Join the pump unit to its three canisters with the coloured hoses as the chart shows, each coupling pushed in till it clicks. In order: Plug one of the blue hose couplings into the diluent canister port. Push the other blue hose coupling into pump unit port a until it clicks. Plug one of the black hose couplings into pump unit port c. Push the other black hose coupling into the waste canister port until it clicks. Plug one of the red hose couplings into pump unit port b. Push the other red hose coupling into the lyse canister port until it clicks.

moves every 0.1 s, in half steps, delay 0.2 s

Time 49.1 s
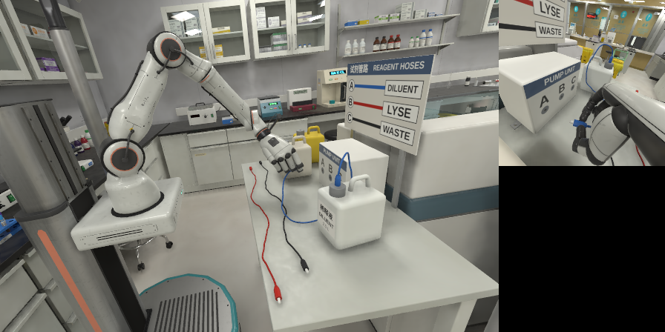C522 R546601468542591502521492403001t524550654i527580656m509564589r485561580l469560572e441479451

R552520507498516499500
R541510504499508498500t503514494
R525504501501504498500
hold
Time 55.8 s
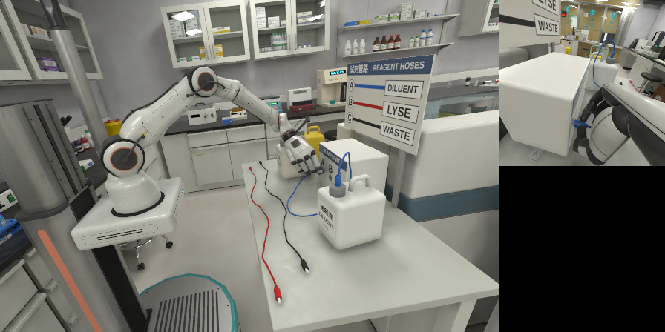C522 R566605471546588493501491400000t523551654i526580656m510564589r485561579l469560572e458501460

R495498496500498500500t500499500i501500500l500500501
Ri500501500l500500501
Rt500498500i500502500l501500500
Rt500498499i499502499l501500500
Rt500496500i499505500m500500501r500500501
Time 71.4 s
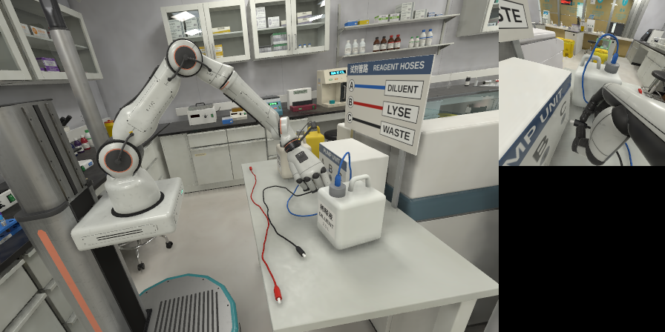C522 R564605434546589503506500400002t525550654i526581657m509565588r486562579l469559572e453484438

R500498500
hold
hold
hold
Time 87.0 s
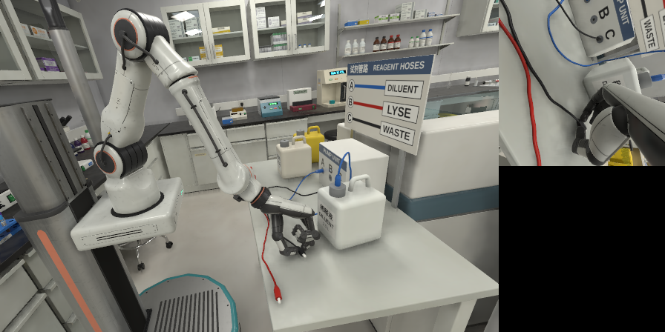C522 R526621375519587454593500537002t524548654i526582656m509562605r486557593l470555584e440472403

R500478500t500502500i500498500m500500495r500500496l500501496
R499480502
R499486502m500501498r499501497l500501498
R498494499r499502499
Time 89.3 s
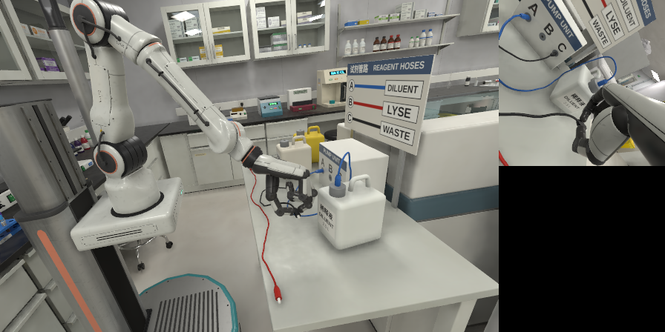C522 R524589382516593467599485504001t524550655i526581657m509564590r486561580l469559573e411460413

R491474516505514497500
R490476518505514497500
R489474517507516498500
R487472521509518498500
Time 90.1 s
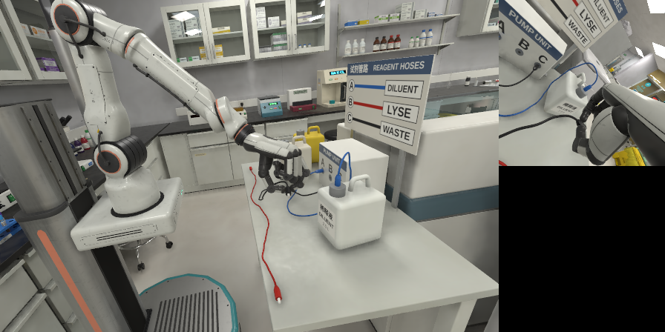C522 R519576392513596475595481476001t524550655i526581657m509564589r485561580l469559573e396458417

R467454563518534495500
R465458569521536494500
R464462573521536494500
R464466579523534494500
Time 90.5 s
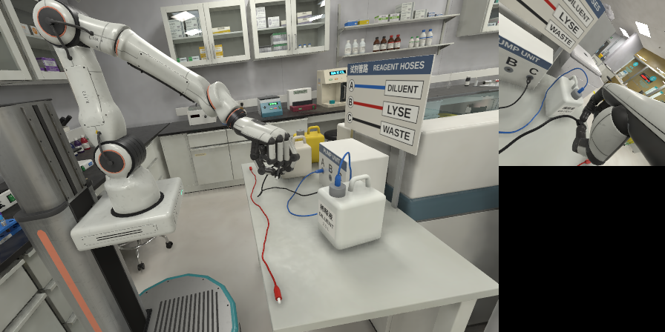C522 R512566406514598484585480451001t524550655i526581657m509564589r485561580l469559573e384458416

R464470585523530492500
R463474589524530490500
R463480595527528487500
R463484604527526485500
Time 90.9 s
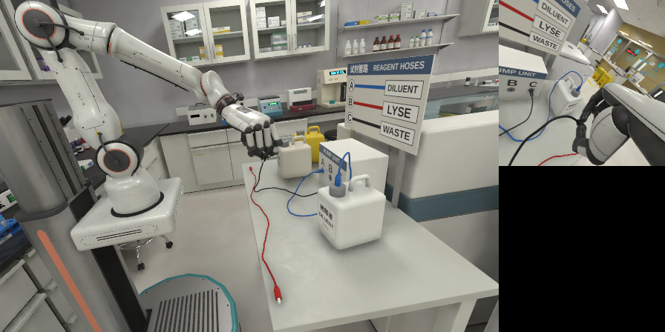C522 R505560422519598495571483431001t524550655i526581657m509564589r485561580l469559573e379459411

R464490608527524485500
R467496611526520483500
R473502613525516480500
R477506612525514478500
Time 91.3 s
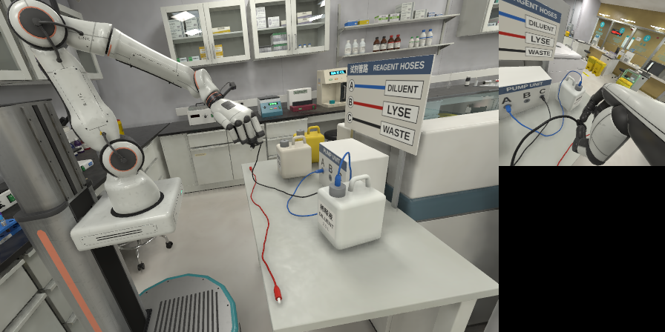C522 R497557446533594509554489416001t524550655i526581657m509564589r485561580l469559573e382459407

R481510613526512476500
R485512614524510476500
R490516616523508473500
R497518616521506473500
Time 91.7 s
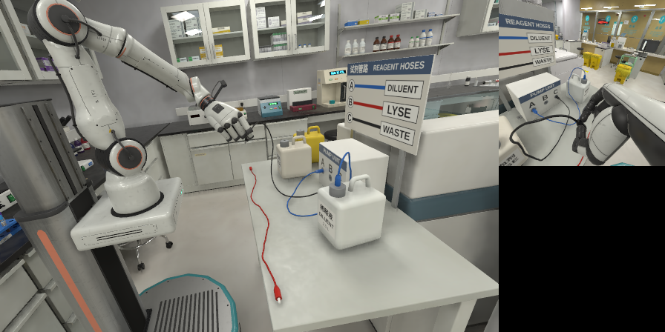C522 R493558471551584520543495410001t524550655i526581657m509564589r485561580l469559573e393458415

R506520614519504472500
R512520612519502472500
R523522613516502474500
R534522610514502473500
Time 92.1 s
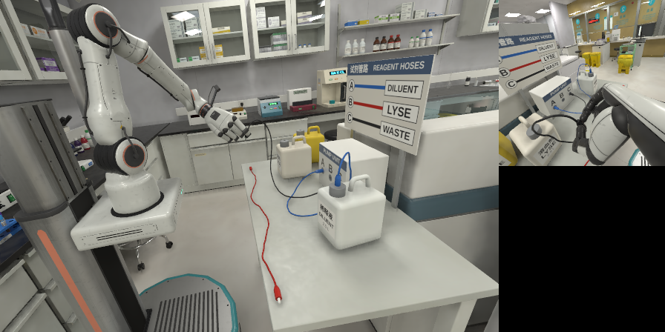C522 R494561497568569526537499407001t524550655i526581657m509564589r485561580l469559573e403461437

R548522606514500475500
R558518601511498478500
R571514592510498480500
R579512584509498484500
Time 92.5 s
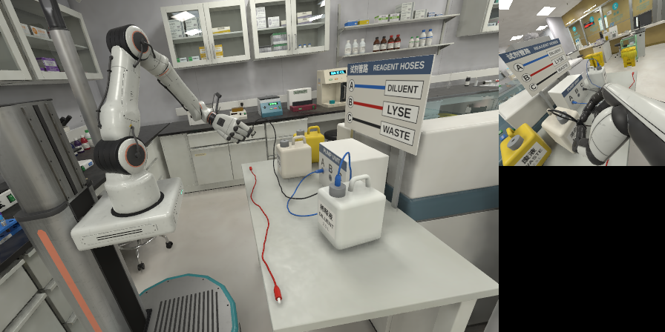C522 R502566521580553529534500406001t524550655i526581657m509564589r485561580l469559573e411471461

R588510574506498487500
R593506565503498489500
R591504552503498490500
R580500539
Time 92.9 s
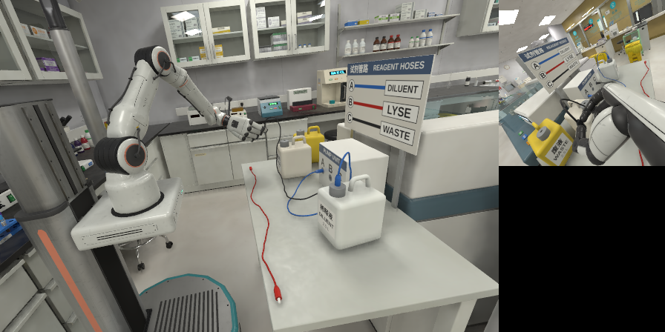C522 R520568539585544530533500406001t524550655i526581657m509564589r485561580l469559573e421485476

R568496531
R553496520503496497500
R536496513
R525496507
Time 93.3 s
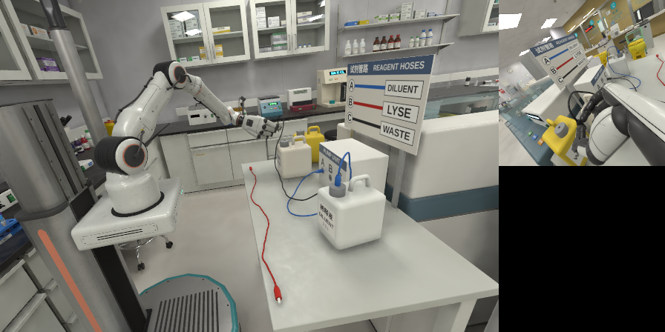C522 R538569548586542530533500406001t524550655i526581657m509564589r485561580l469559573e428495481

hold
Rt502513493i502487493
Rt502509496i501492496r500501499l501501499
Rt502507497i501494497m500501499
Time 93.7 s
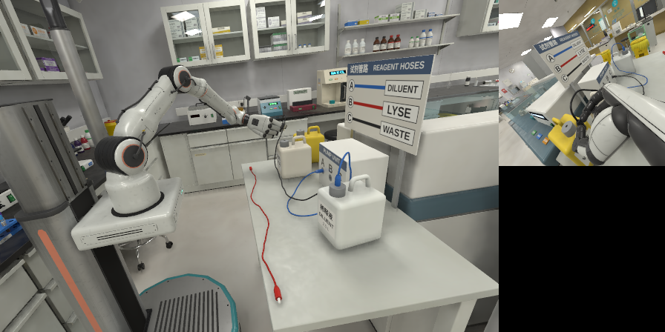C522 R541569549586541531534500406001t524550655i526581657m509564589r485561580l469559573e429496481

hold
hold
R501496496l500499500
R499496496
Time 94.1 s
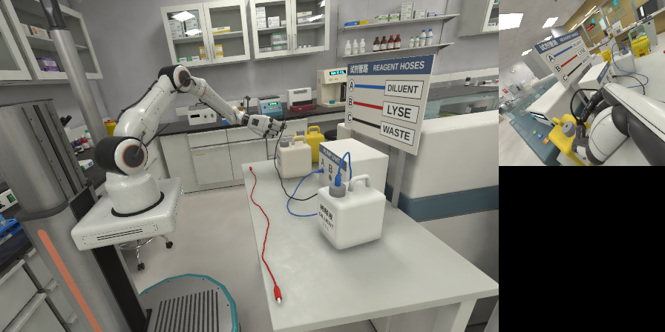C522 R541569549586540531534500406002t525550655i526581657m509565588r486562579l469560572e429496481

hold
hold
hold
R513496500
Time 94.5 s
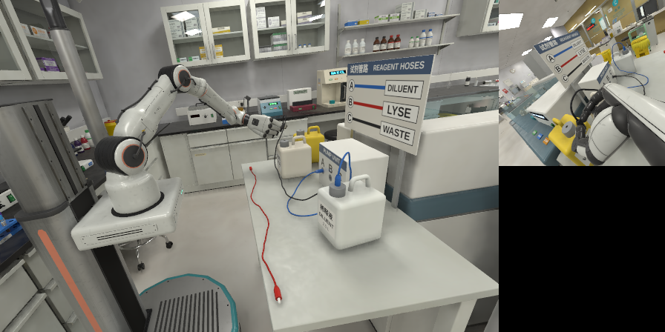C522 R541568549586540531534500406002t525550655i526581657m509565588r486562579l468559572e429496481

R531494501498500501500
R548494502497500503500
R556494502499500504500t500508496m500499501
R560492503499500504500t500509496i501492496
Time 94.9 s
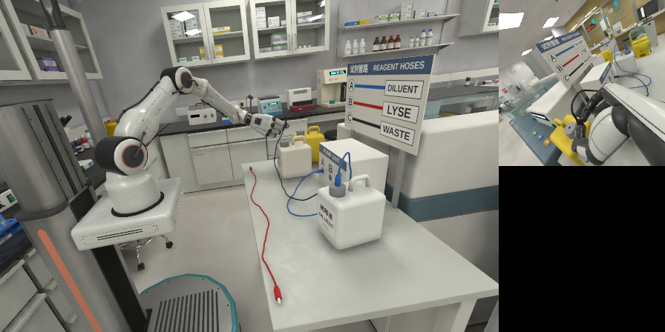C522 R548568550586542530534499406002t525550655i526581657m509565588r486562579l468559572e432499482

R558494503497500503500t501511495i502490495
R548496502497498503500t501512494i502489494
R537498501t501514493i502488493
R525496501499498502500t501516493i502485492
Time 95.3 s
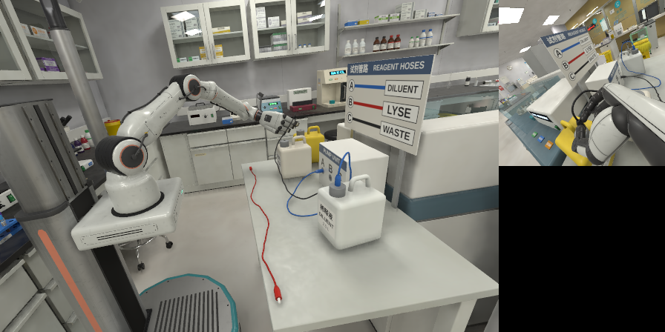C522 R561568551584546529534498406001t525550655i526581657m509564589r486562579l468559572e439506483

R516498501i503485492
R507496498
Rt500512494i502488494m500501499
Rt500508496i501492496
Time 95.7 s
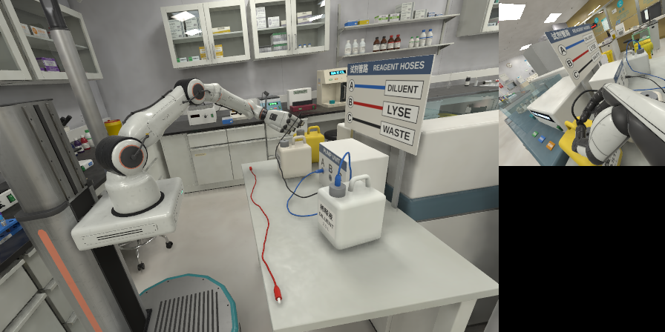C522 R565568551583547529534498406001t525550655i526581657m509564589r486562579l468559572e441509483

hold
hold
R498500499
R498504499
R499506498
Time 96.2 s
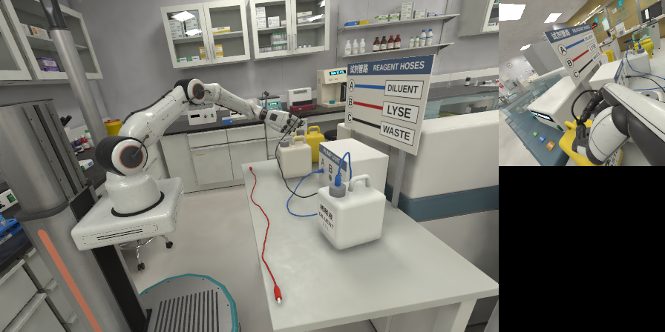C522 R565568551583546530534498406002t525550655i526581657m509565588r486562579l468559572e441509483

R499504498
R499504498
R499504498
R499506498
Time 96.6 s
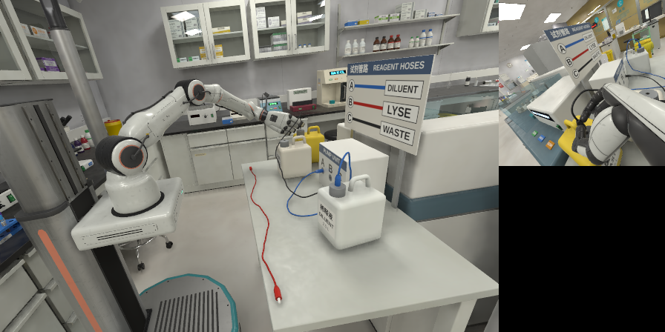C522 R565569551583546530534498406002t525550655i526581657m509565588r486562579l468559572e441510483

R499506498
R497504497
R497504497
R497506497
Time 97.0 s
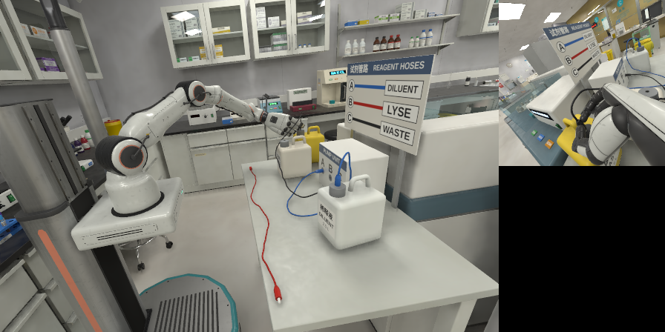C522 R565571551584546530534498406002t525550655i526581657m509565588r486562579l468559572e441511484

R497508497t501509496i502491496m500499501
R497508497t500511495i502489495
R499510498t500512494i502488494
Rt500514493i502487493
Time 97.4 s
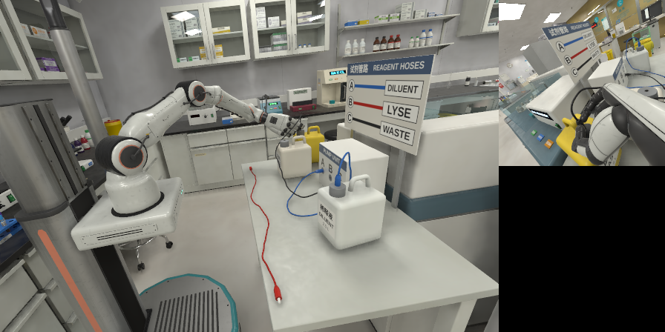C522 R564572551584546530534498406001t526550655i526581657m509564589r486562579l468559572e441511484

Rt500515493i503485493
Rt500516492i503485492
hold
hold
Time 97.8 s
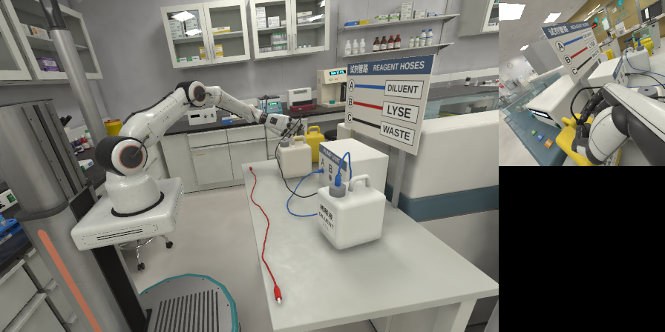C522 R564572551584546530534498406001t526550655i526581657m509564589r486562579l468559572e441511484

R497500497
R497498497t500512494i502488494
Rt500504498i501496498
R499498498t500499500i500501500
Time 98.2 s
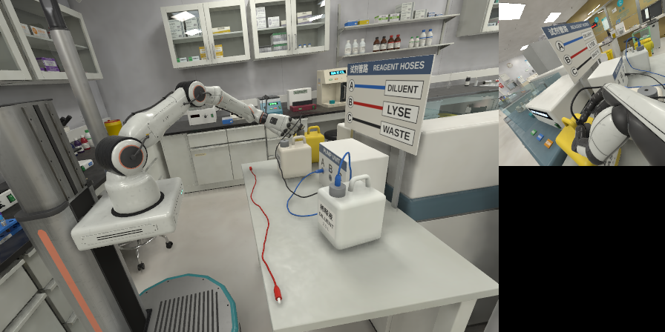C522 R564572551583546530534498406001t526550655i526581657m509564589r486562579l468559572e441511484

Rt500498500
Rt500498500i500502500
Rt500497500i500503500
Rt500497500
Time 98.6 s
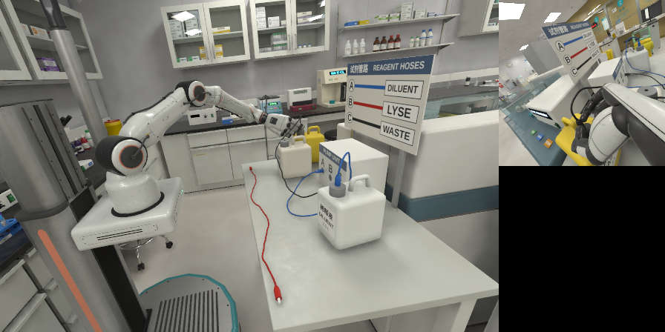C522 R564572551583547530534498406004t526548655i526582657m509564589r486562579l468559572e441511484

Rt500498500
Rt500501500
R502496499t500501500i500501500m500499503r500499502l500499502
R505496497m500499508l502496504
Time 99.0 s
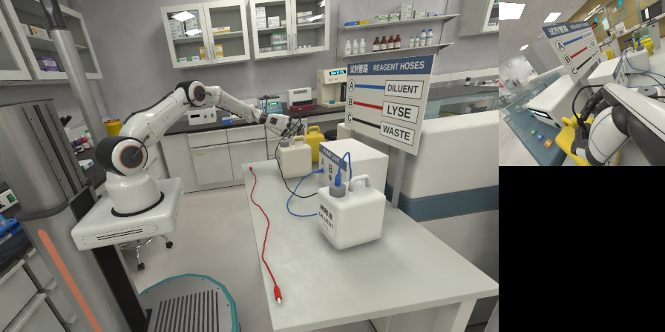C522 R564572551583547530534498406007t525546655i526585657m509564589r486562579l468559572e441511484

Rt499501500m500499508r501495505l501498507
Rm499500509r500497508l501499505
R499498498i499500500m499499507r500499505l501500503
Rr500499504l501500502
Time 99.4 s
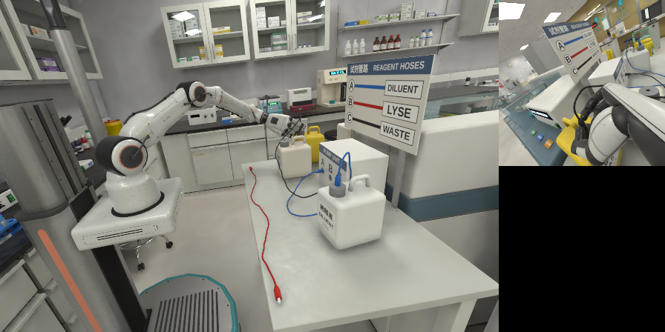C522 R565572551583546530534498406006t525547655i526586657m509562598r486557585l469556578e442511484

Rt499505500i500495500m500500505r500500507l501499506
Rt500505500
Rt500500499i501494499
Rt500502498i501497498r500500501
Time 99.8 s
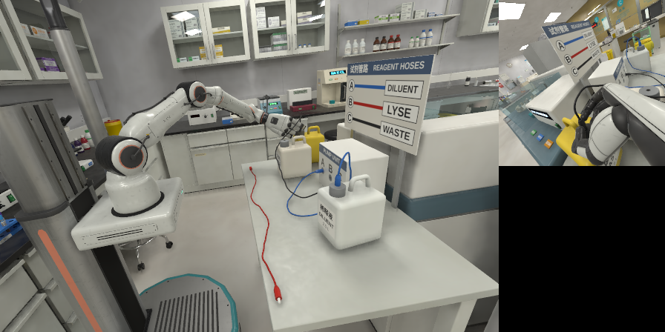C522 R565572551583546530534498406002t525550656i525583658m509562605r486557593l470555584e442512484

Rt501508495i502492495m500500497r500500497l501501497
Rt501515493i502488493m500499495r500500496
Rt501516493i502487493r500500496l501501496
Rm500500495r500500496l501501496
